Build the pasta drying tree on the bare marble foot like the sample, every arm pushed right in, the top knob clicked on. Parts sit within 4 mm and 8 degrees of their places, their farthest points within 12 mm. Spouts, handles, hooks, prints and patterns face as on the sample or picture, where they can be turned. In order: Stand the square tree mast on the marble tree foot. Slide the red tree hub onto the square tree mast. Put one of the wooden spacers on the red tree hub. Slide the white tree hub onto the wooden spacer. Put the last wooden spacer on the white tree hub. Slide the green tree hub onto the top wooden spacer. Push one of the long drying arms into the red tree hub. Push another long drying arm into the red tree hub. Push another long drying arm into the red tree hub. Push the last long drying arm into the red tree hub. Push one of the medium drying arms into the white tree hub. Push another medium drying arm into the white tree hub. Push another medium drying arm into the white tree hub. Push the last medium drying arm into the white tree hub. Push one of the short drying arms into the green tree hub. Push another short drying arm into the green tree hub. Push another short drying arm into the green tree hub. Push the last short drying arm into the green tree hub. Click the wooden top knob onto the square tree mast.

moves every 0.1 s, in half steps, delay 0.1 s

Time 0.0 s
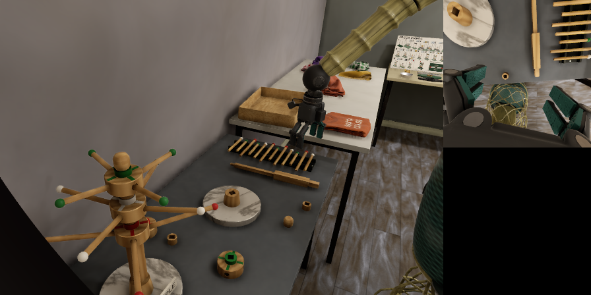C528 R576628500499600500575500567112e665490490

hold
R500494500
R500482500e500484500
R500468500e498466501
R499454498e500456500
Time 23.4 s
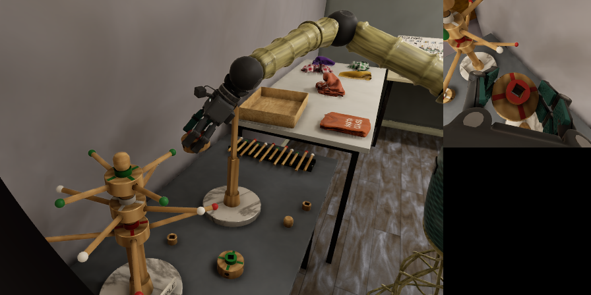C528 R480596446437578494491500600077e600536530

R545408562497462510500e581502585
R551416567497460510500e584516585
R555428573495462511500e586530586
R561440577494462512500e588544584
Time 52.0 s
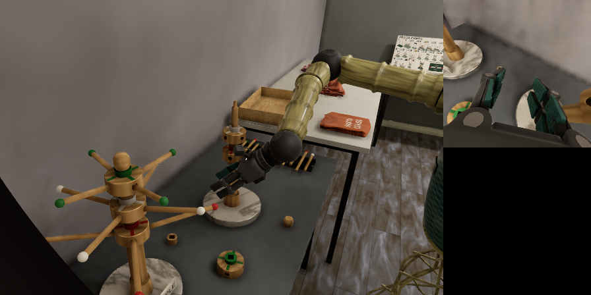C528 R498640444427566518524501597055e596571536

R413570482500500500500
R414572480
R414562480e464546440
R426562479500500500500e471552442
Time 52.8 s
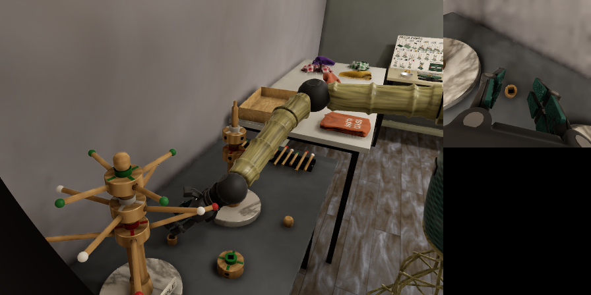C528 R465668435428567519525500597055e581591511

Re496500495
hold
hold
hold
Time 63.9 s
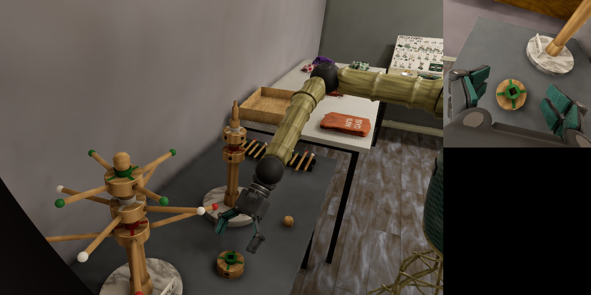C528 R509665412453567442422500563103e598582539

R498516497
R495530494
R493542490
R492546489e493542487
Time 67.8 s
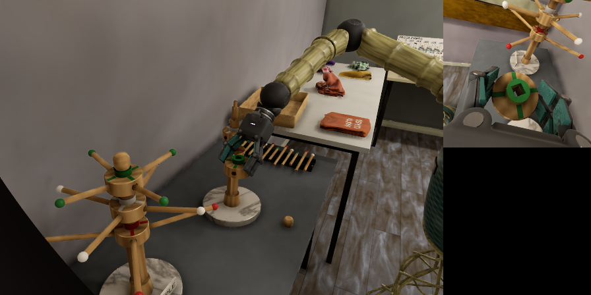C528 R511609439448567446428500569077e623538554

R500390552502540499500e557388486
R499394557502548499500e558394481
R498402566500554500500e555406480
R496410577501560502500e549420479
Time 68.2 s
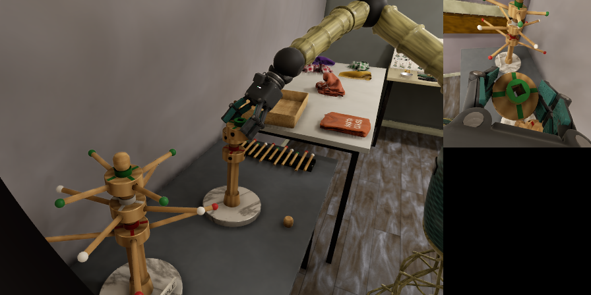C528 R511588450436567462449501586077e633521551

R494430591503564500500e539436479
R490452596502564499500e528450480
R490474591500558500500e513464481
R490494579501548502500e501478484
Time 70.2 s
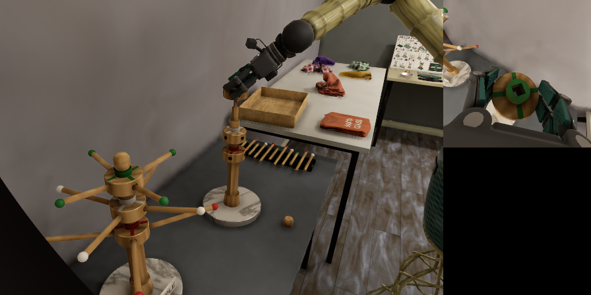C528 R509573481427566515520500598077e641503545

R500522500
R500528500
R502532499
R500534497
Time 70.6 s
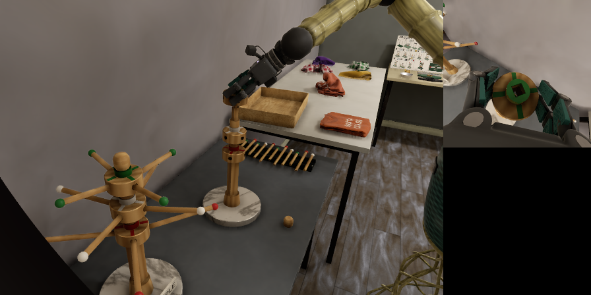C528 R509579481427566515520500598077e640505545

R500536497e486522508
R500540497
R500542500
R500534500
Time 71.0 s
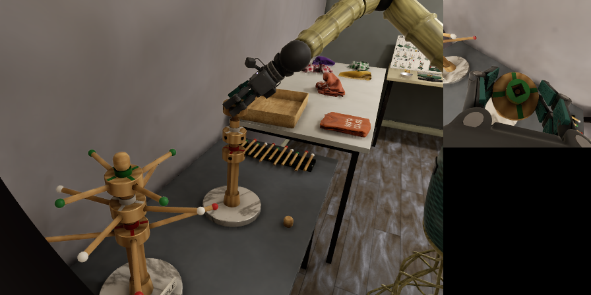C528 R509587481427566515520500598077e637509546

R500526497
R500516497
R500508500
R500502500
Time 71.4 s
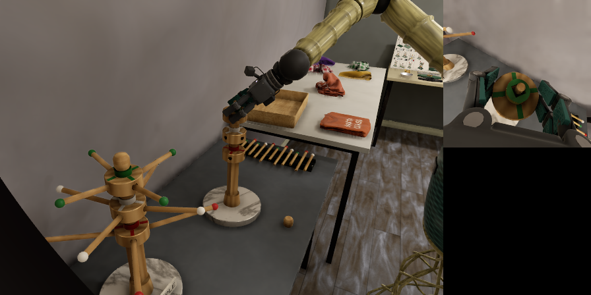C528 R509592481427566515520500598077e635511547

R500502500500500500519
hold
hold
hold
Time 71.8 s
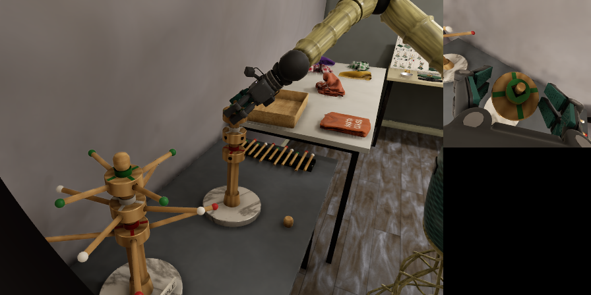C528 R509593481427566515520500598096e635512547

hold
hold
R508496497
R521490495
R536484491
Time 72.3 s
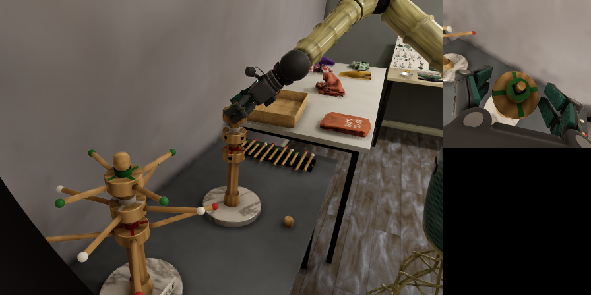C528 R510592481427566515520500598096e635511547

R547480490
R558484495498500497500e541488515
R564490503497500492500e547490520
R567510521498498487500e552496524
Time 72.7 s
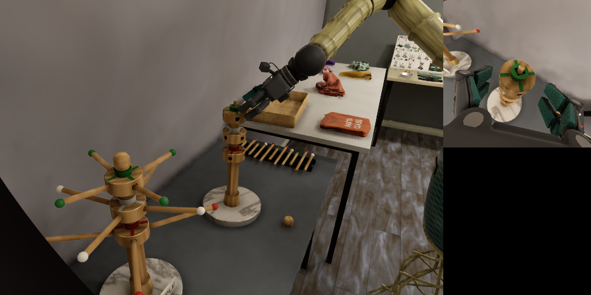C528 R521589479428568514520501598096e642508549

R566530536498496480460e558504532
R566550551497490475460e560522543
R566564561496482471460e565536552
R564574565496474471460
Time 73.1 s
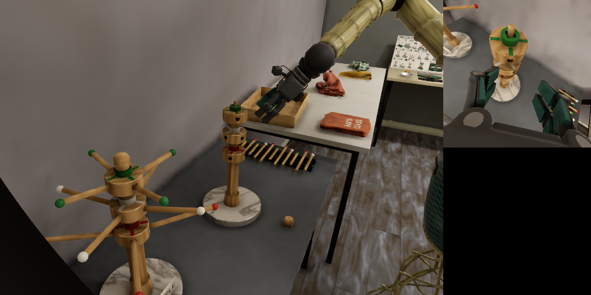C528 R538598490440580508512500599053e658512559

R558576564497468472467
R556578563500466473500e552554544
R556578563503464473500e545558542
R554580565502462476500e541558537
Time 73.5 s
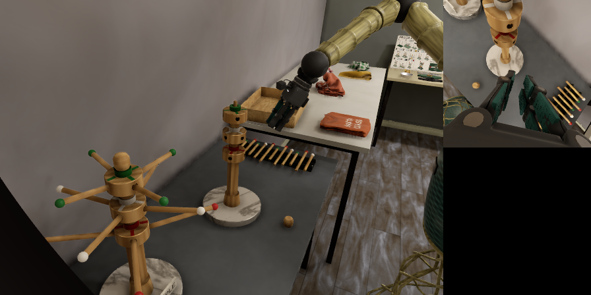C528 R549614503455589496490500600020e668521567

R552578566505462479500e542554534
R552578566507462485500e542558531
R552576566505462489500e548558529
R555574569503462493500e557560528
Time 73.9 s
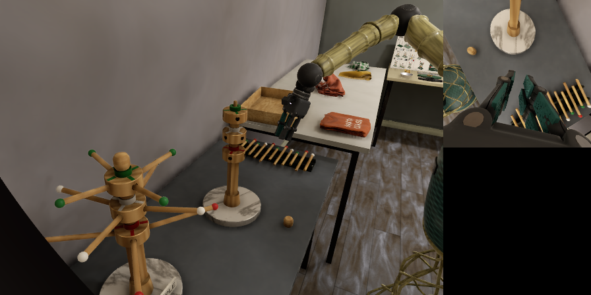C528 R561631517469594488462500593020e677533575

R553572570500464497500e560560525
R553570570502466499500e560560521
R554570572503466500500
R556568571500466500500
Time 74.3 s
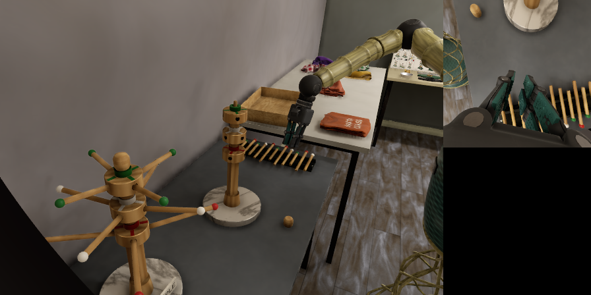C528 R573647533476595481439500579020e691547581

R557566572500466500500
R557566575500468500500e555550507
R555562573500470500500e551546505
R552558566501472502500e541536502
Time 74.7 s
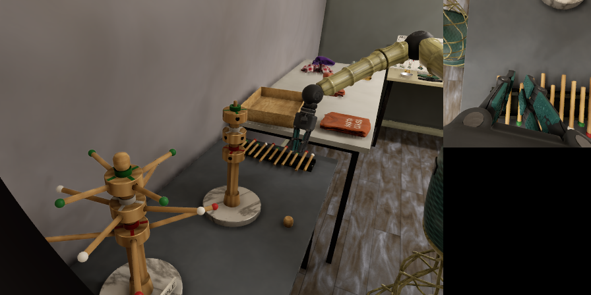C528 R585662550481595475421501561020e704558583

R544550557503476500500e533528501
R531536539502484499500
R519522523502488499500
R508510511
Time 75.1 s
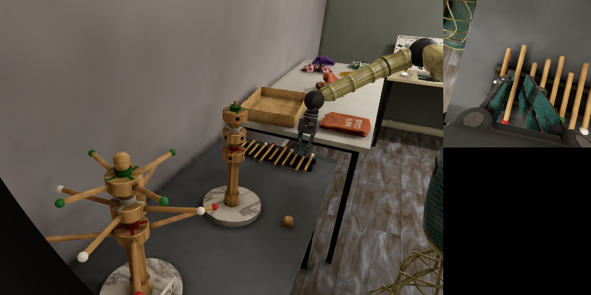C528 R594672561485595473412500548020e711565583

hold
R500498500500500500500
hold
hold
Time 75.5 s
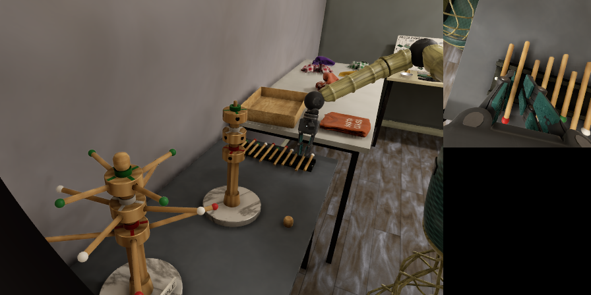C528 R595673562486595473411500546020e711566583

hold
hold
hold
R499498498
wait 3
R502504499
R502512499
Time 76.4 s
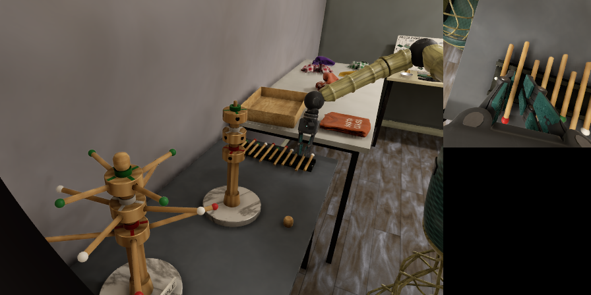C528 R595673562486595473411500546020e711566583

R500520500
R500526500
R500528500
R500524500
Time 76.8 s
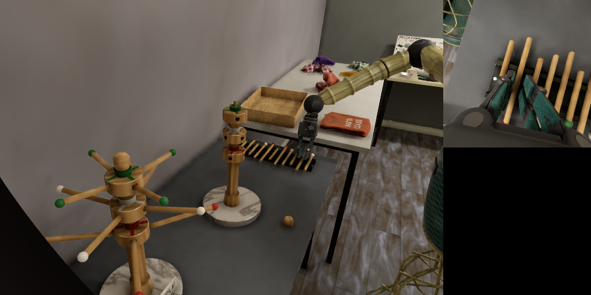C528 R595678562486595473411500546020e710566584

R499518498
R499510498
R499504498
hold
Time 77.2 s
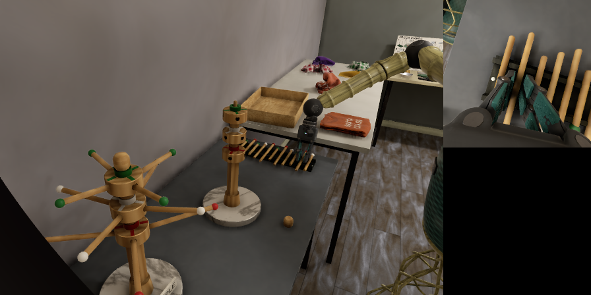C528 R595682562486595473411500546020e708567584

hold
R502498499500500500480
hold
hold
hold
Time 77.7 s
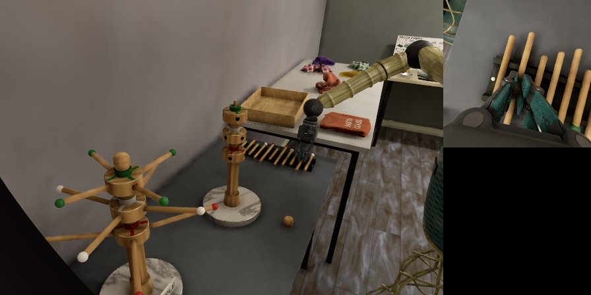C528 R595681562485595473411500546011e708567584

hold
hold
R499492498
R498480494500502500500
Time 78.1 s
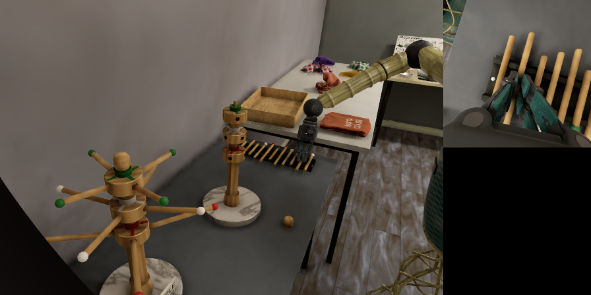C528 R595681562486595473411500546010e708567584

R490464483502506499500
R482452468502512499500e502484499
R469444446502518499500e492478499
R460442428502524499500e469470498
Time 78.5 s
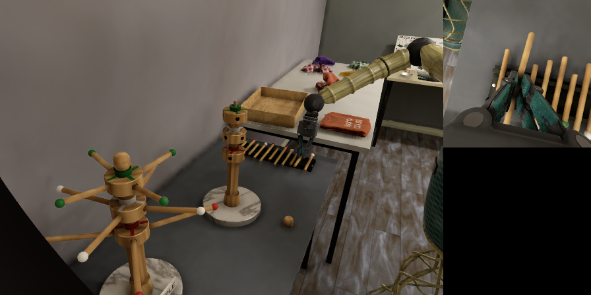C528 R592673557484595474415500553010e709565584

R452442416503528498500e450458496
R447444410503530498500e440456496
R448446407502534496500
R449446409500536497500
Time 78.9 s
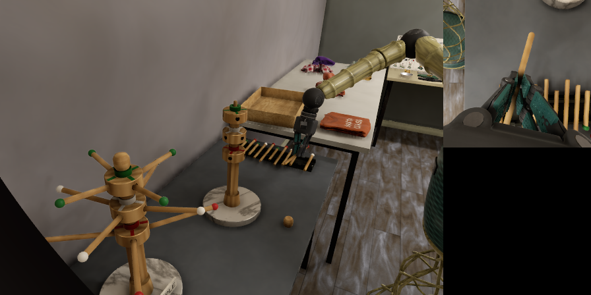C528 R581661539481596481428500570010e699557583

R449446409502538499500e421446483
R450446407502540496500e415446478
R452444406502542496500e406442469
R451444405502544496500e404438463
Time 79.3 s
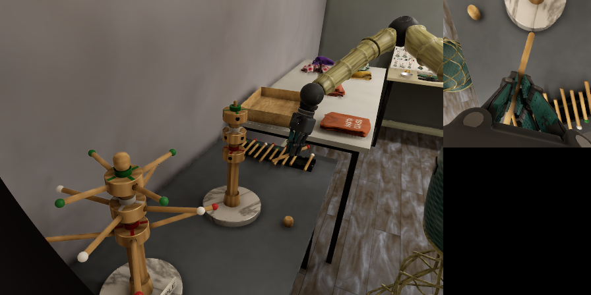C528 R569647516478597490455500589010e676541577

R454446405502546496500e401438455
R456448406499550496500e403436447
R459448402499552496500e401436438
R460452400499550496500e402442433
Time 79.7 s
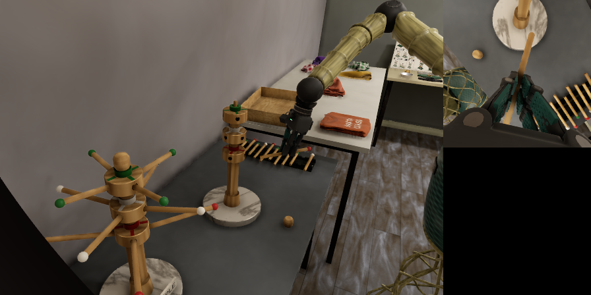C528 R560637498479598497486500599010e659530569

R459456399499548496500e403446427
R459460402499546496500e407450422
R462468414499540496500e422462430
R467474430498532497500e439474440
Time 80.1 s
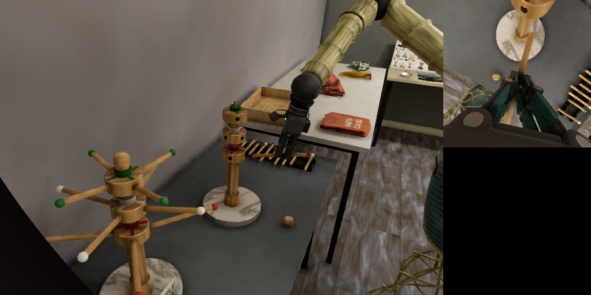C528 R551628476483598504522500598010e638517553

R476482453497520500500e462484461
R487490475500512500500e479492478
R493496490e491496491
hold
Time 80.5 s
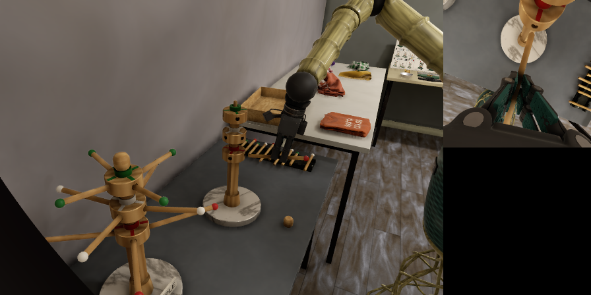C528 R547624467484599506536500593010e628513543

hold
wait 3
R501500502
hold
hold
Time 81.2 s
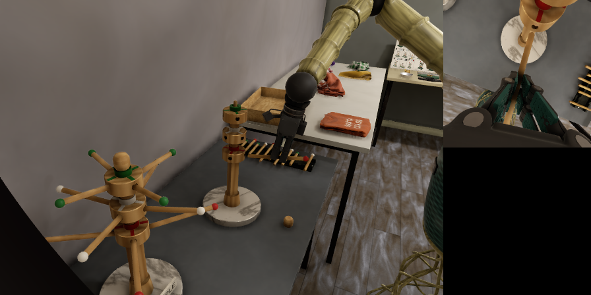C528 R547624467484599506535500594010e628513543

hold
R496500501
R491500501
R488500504499500498500
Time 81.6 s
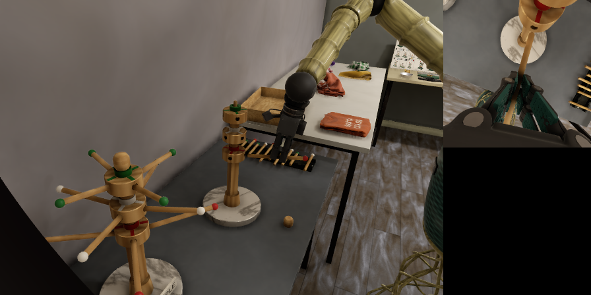C528 R546624467484599506535500594010e628513543

R485500506
R482500506
R484500505
R484502505
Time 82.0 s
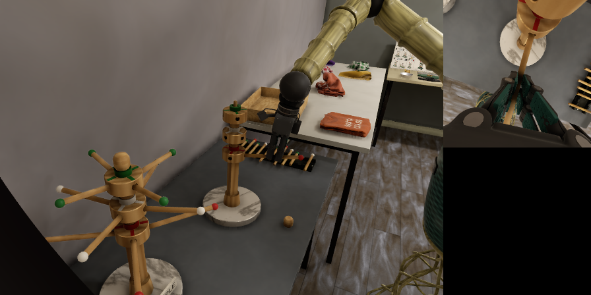C528 R543625468485599506535500594010e626514543

R482502506
R483502507e495510504
R485502506e496512505
R485502506500500503500
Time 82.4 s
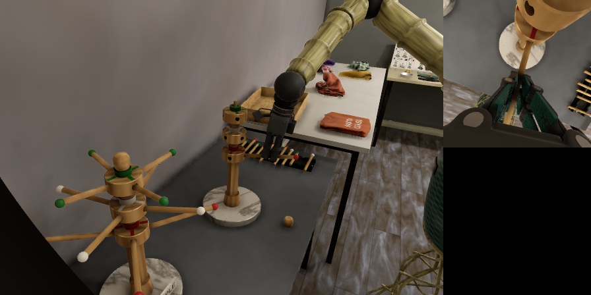C528 R539625470485599506535500594010e625515542

R488502504
hold
hold
R502502499
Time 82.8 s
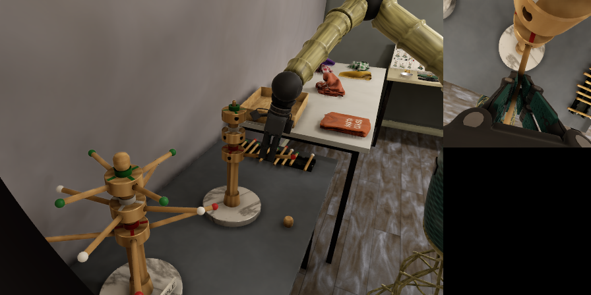C528 R538625470485599505535500594010e624517543

R503502498
R503502498
hold
hold
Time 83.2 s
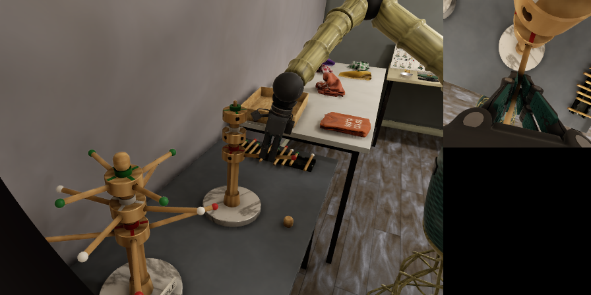C528 R538626470484599506536500593010e625516542

hold
R500500500499500498523
hold
hold
hold
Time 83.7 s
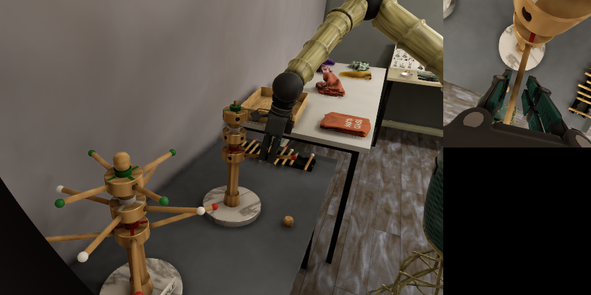C528 R538626470485599505536501593034e625516543

R503494498
R505486496
R507474500500498500500
R512464506501492502500e524488512
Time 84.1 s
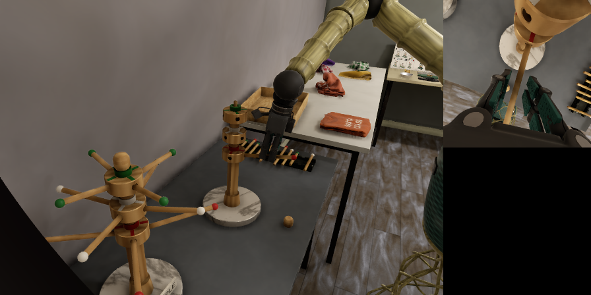C528 R539624470485599505535501594033e625515543

R516462523501482502500e540496528
R518466546501468502500e554508545
R520482569500458503487e569526561
R523504590500448503500e579544576
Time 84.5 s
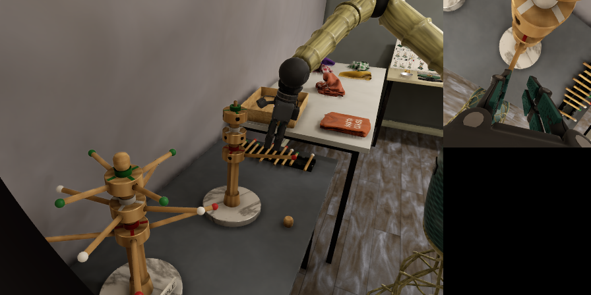C528 R542616477482598503518500598033e634515548

R528526601500444503500e583560578
R531542601501444504500e585568574
R534554594499444506500e582572566
R534560591498448504500e579572559
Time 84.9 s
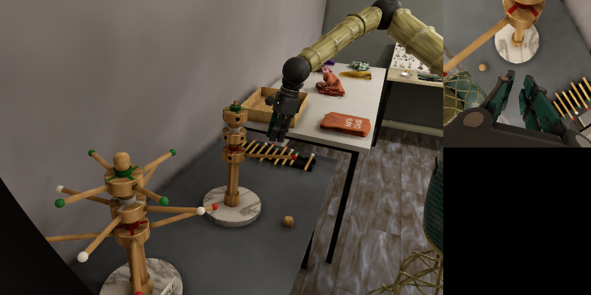C528 R549623499480598495476500597020e652527565

R534564591500450503500e572570549
R534566591500452503500e569568541
R534564591498456504500e567566535
R533562590498458504500e563562529
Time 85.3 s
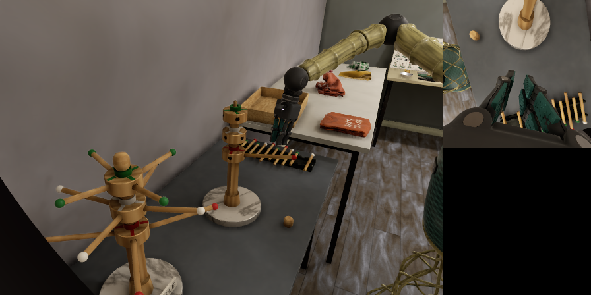C528 R556637520481597486442501582020e669543576

R530562589498460504500e555556522
R530562592498464504500e553554519
R530562592498468504500e545550514
R530562592498470501500e538546512
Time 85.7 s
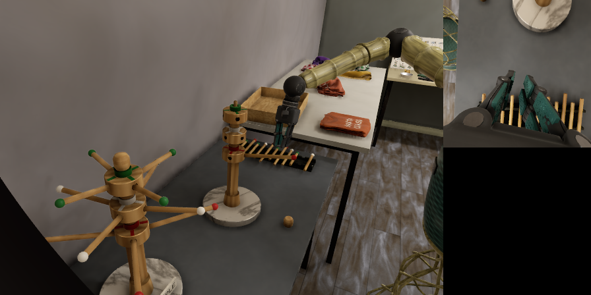C528 R563651540483596478421500562020e682556582

R527560596498476501500
R525558596498484504500
R524556588500490503500
R523552580498494501500e515534504
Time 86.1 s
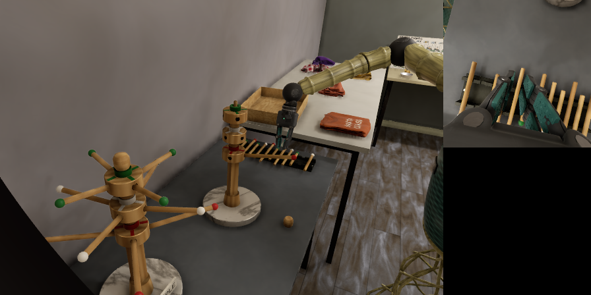C528 R570665561486595474412500548020e689565584

R515542561
R509528540
R505514521
hold
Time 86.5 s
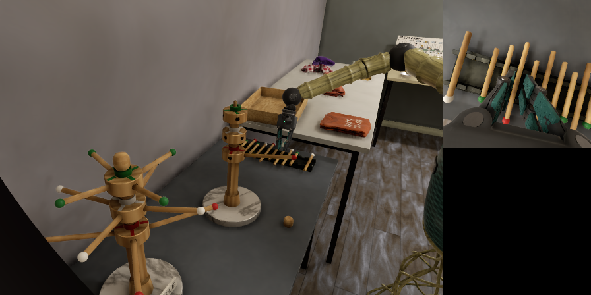C528 R573673574486595472411501547020e691570584

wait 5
R499498498
hold
R499498498
hold
hold
R500508497
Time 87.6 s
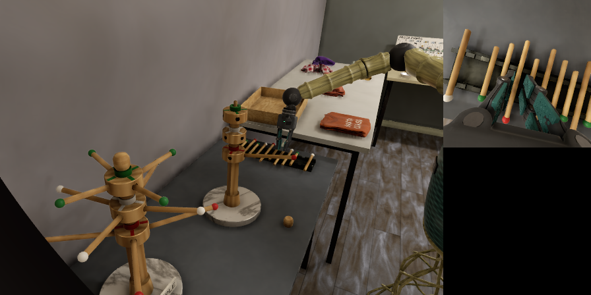C528 R573673574486595473412500547020e691570584

R500518497
R499528498500500503500
R500536500
R500530500500500500500
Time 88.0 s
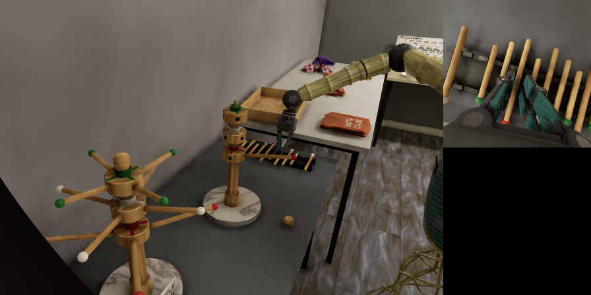C528 R573676573485595473412500547020e691572584

R499518498
R499508498
hold
hold
